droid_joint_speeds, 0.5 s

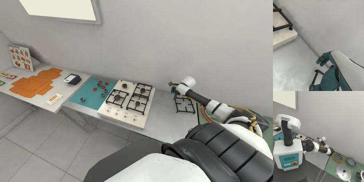R joints -15 63 97 41 -57 45, 373 -559 131, -14 8 -99, 84 -51 -16, 62, tips 15 8 124, 23 86 126, 6 86 126, -10 40 66, -21 39 60. Torso joints 460. Base. Head -26 49. Camera 60 -41 760, 59 -28 -75, -44 -90 0

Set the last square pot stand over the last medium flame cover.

[0.26, -0.13, -0.36, 0.09, 0.01, -0.39, 0.35, 0.000, 0.000, 0.000, 0.000, 0.000, 0.000, 0.000, 0.000, 0.000, 0.000, 0.000, 0.000, 0.000, 0.000, 0.000, 0.000, 0.000, 0.000, 0.000, 0.00, 0.00]
